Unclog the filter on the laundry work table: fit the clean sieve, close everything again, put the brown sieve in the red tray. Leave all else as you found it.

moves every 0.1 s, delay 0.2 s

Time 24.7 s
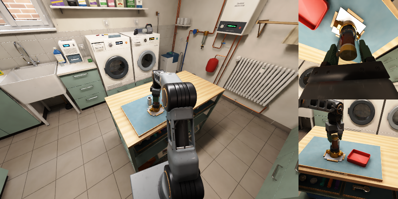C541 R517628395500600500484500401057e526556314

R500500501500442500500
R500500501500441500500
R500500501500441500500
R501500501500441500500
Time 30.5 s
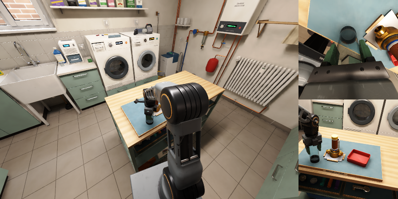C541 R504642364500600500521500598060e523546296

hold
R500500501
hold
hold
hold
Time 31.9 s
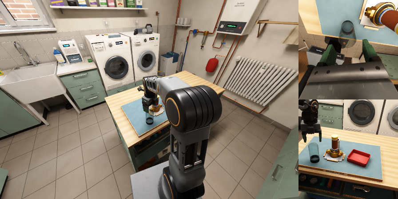C541 R504621366500600501566499575072e526543288

R518493543500535500500
R518494541500534500500
R517496539500531500500
R513500529501525500500
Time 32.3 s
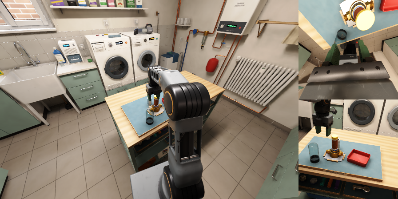C541 R511614382500600500596500530052e526548300

R507504517501518500500
R503504507501510500500
hold
R500500500
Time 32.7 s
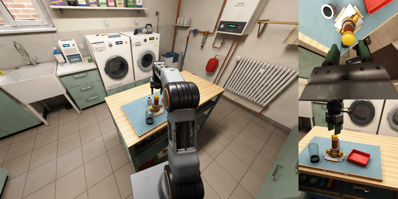C541 R517614394500600500600500491052e527554311

hold
R500502500
R500510499
R499518499
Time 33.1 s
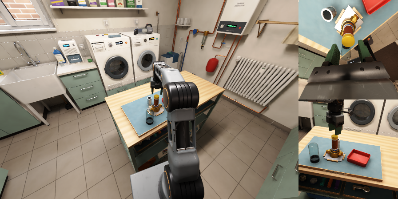C541 R517614395500600500599500488052e527554311

R499522499
R500521500
R500512500
R500504500
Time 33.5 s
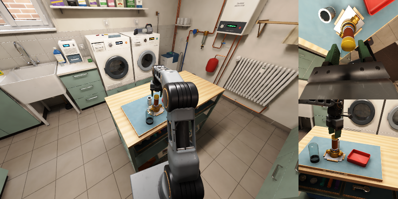C541 R517621395500600500599500488052e527555312

hold
R500500500500500500478
hold
hold
hold
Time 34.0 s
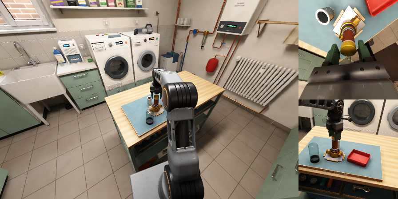C541 R517624395500600500599500488052e526555312

hold
hold
hold
hold
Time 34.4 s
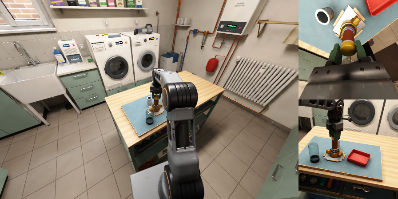C541 R517624395500600500599500488039e527555312

R499499500500492498500
R498499500500483496500
R496500499500483494500
R495500499500486491500
R493500499501492487500
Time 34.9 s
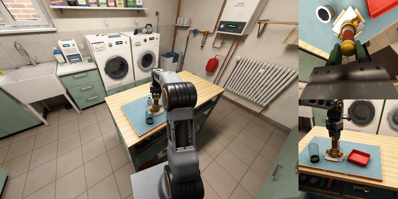C541 R516624395503600500600497501039e526555312

R493500499502497486500
R495499499502500489500
R498498499501500493500
R499497500
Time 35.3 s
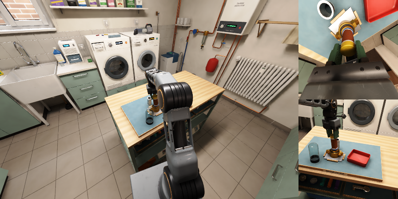C541 R514624394519598503597481514039e522555312

R499496499
R499495499
hold
R499499500
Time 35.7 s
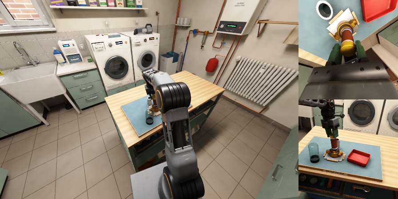C541 R513623394524597504596475514039e521555312

hold
hold
hold
R503496500499500507500
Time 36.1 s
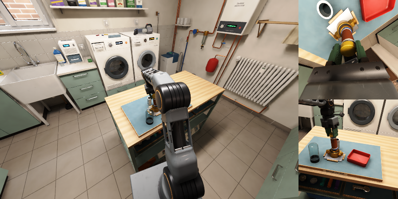C541 R513622394525597504596475514039e521555312

R506491501498500514500
R509487502498500517500
R509485502498500516500
R503483501498499509500
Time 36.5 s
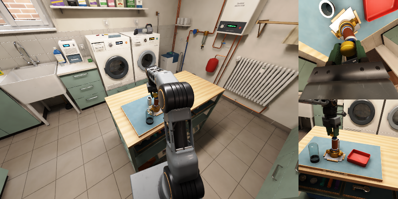C541 R515620394512599502598488514039e523555311

R495485500499498503500
R477500500500495500500
R461516501500493500500
R453525502500492500500
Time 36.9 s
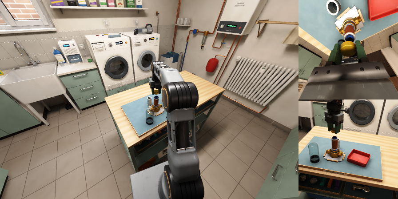C541 R514614395500600500599500517039e526554311

R452526502500492500500
R452526501500493500500
R454527502500493501500
R464534501500492501500
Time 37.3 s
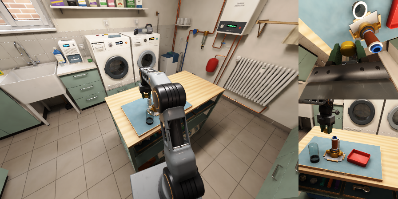C541 R494624396501600500596499528039e519558315

R476542501500491500500
R488549500500492500500
R496550500501493501500
R501540500501494501500
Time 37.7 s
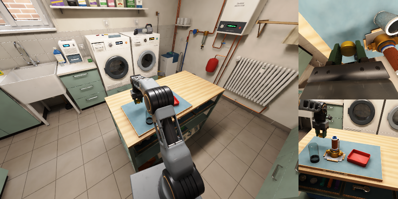C541 R480640396501600499592500540039e511565320

R502527500500496500500
R501513500500498500500
R500504500
hold
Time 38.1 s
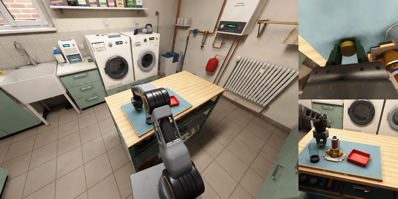C541 R480656396500600500588500547039e509570324

hold
R500505500
R501509500
R501509500
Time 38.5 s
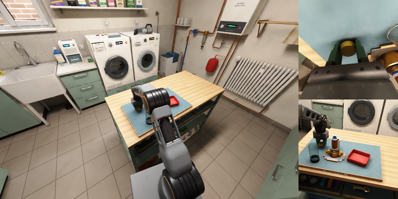C541 R480656396500600500588500547039e509570324

R500507500500500500513
hold
hold
hold
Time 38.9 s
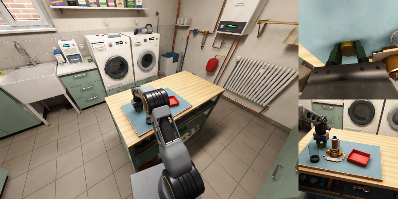C541 R480660396500600500588500547039e508572325

hold
hold
hold
hold
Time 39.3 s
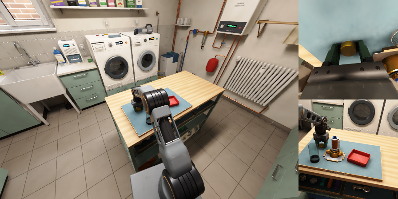C541 R480660396500600500588500547052e508572325

R500490500
R500478500500502500500
R500463500500504500500
R501452500500506500500
R503447500500507500500
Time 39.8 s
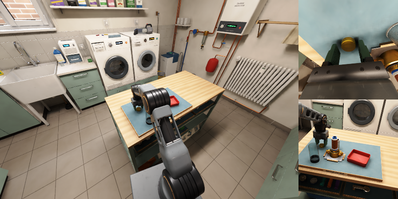C541 R480654396500600500589500545052e509570324

R508448499500508500500
R519452499500509500500
R531459499499509500500
R542470499499509500500
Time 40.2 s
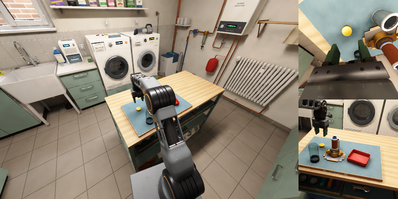C541 R483631396500600501594500535052e512563319

R549480499500508500500
R552488499500507499500
R551492499500507499500
R539498499500506500500
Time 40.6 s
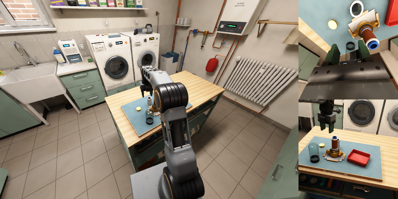C541 R502619395499600500597500522052e520557314

R526501499500505500500
R512502500
hold
R500501500
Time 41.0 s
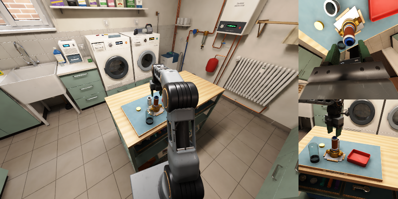C541 R517618395500600500599500514052e526554311

hold
R500501500
R499507500
R499514500
R500522500
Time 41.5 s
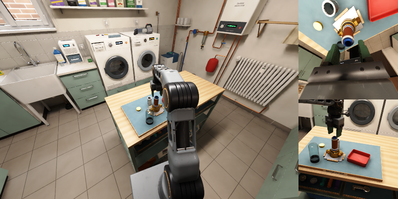C541 R517619395500600500599500514052e527554311

R500525500
R500523500
R500517500
R500509500
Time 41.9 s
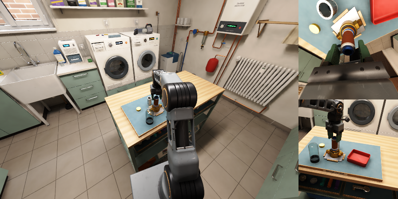C541 R517628395500600500599500514052e526555313

hold
hold
R500500500500500500480
R500500500
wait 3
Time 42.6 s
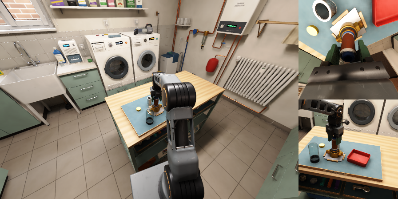C541 R517632395500600500599500514052e526556314

hold
hold
hold
hold
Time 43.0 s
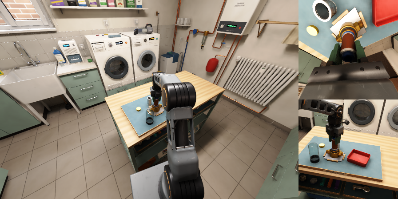C541 R517632395500600500599500514037e526556314

hold
R500490500
R500479500
R500465500
R500456500
R501450500
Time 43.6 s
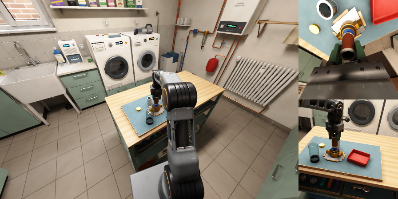C541 R517625395500600500599500514037e526555313

R504453499
R520474497
R538498494
R547514493
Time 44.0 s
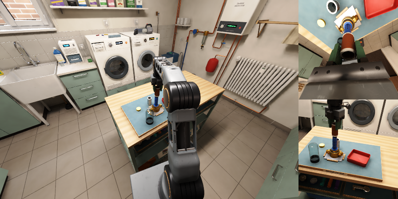C541 R519605394500600501599500514037e527553310

R547520492
R545524493
R541527494
R526537496
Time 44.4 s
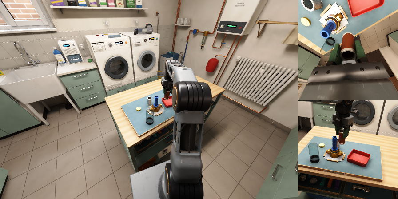C541 R538612391499600500599501514037e533551307

R510546498
R503551500
R501548500
R500538500
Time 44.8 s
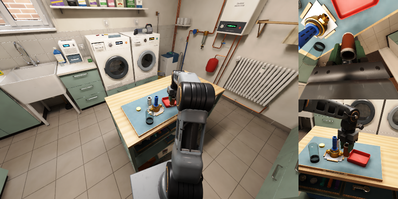C541 R548629389500600500599500514037e537552309

R499525500
R499512500
hold
hold
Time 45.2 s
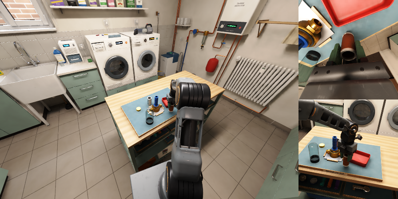C541 R548644389500600500599500514037e538556314

hold
R500505500
R500510500
R500510500
R500506501500500500515
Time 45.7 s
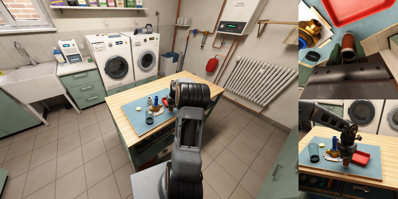C541 R548645389500600500599500514037e538556314

R500503500
hold
hold
hold
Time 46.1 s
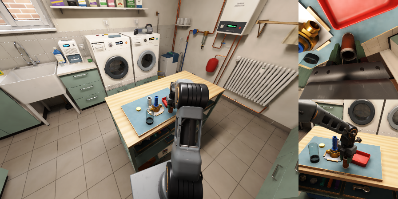C541 R548648389500600500599500514038e538557316

hold
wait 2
R500491500500504500500
R500480500500510500500
R500466500500522500500
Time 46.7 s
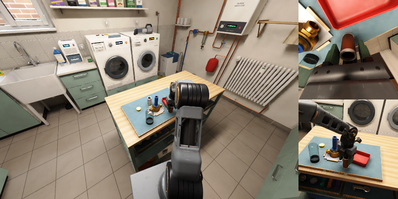C541 R548648389500600500599500514052e538557315

R497457502500535500500
R487456507500545500500
R476462513499549500500
R465474519499547500500
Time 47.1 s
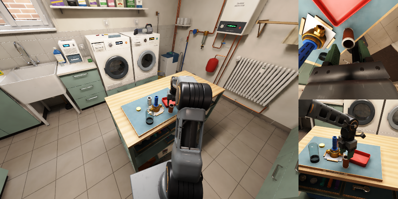C541 R547635390500600500598500482052e537554311

R458484522500545500500
R456489523500543500500
R456490524500542501500
R455490524500543501500
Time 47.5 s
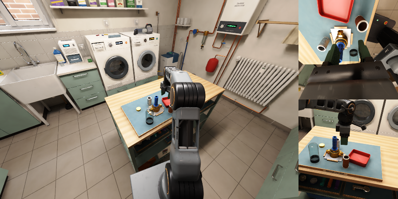C541 R533622397501600500562500422052e532556314

R456492523500543500500
R459501522500547500500
R466514519500550500500
R479530512501549500500
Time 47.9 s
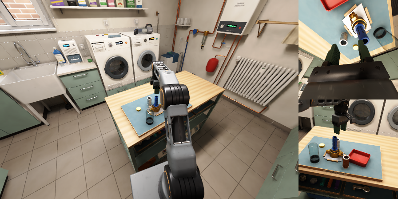C541 R514617408500600500503500400052e524565324

R490540506501545500500
R496536502500534501500
R499525501500522501500
R501512500501511500500
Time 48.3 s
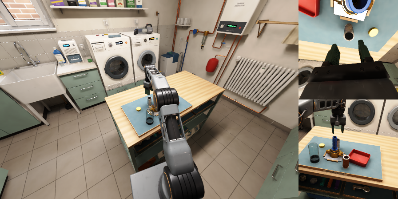C541 R504629413501600500436500423052e519574330

hold
hold
R500506499
R500513498
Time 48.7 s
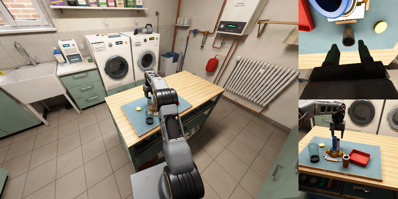C541 R504636414500600500421500439052e519575331

R500520498
R501524499
R501522500
R500516500
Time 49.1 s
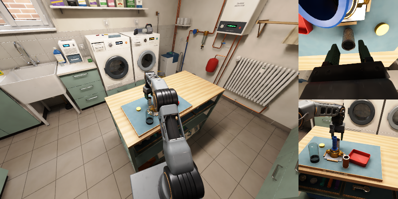C541 R504641413500600500421500438052e519575331

R500508500
hold
R500500500
R500500500500500500480
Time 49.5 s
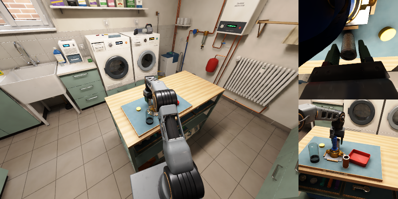C541 R504648413500600500421500438052e519577332

hold
hold
hold
hold
hold
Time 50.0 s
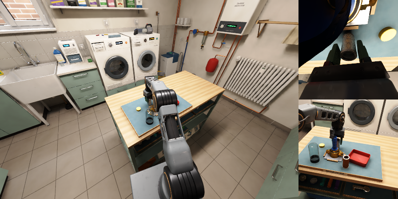C541 R504648413500600500421500438042e519577332

hold
hold
R500491500500495500500
R501482499500486500500
R505473493500470500500
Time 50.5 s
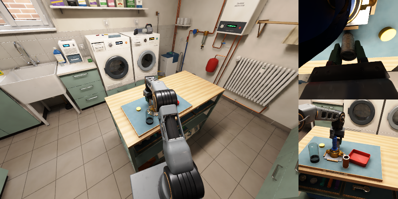C541 R504648413500600500422500437037e519577332

R509469488500455500500
R511466485500447500500
R512466484500445500500
R512467484499446500500
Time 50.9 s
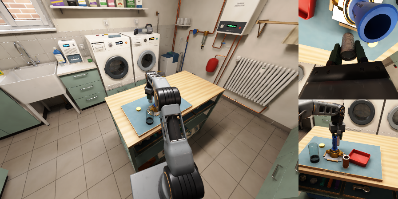C541 R506636409500600500464500407037e520571328

R512467484499445500500
R512467484500444500500
R512468484500445500500
R511470485500446499500
